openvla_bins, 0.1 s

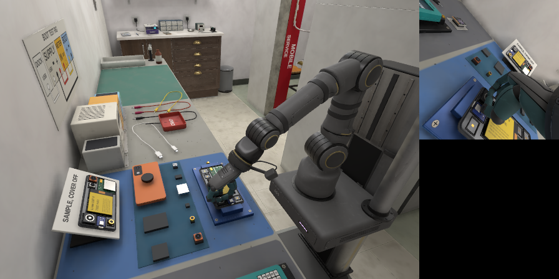R 28 168 625, -2 85 53, -95 16 -28, 0, tips 14 32 85, 17 43 86, 6 36 55. Base. Camera 503, 1 -84 -54

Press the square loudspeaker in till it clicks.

124 125 123 128 128 128 19 128 128 128 128 130 129 128 128 130 128 128 128
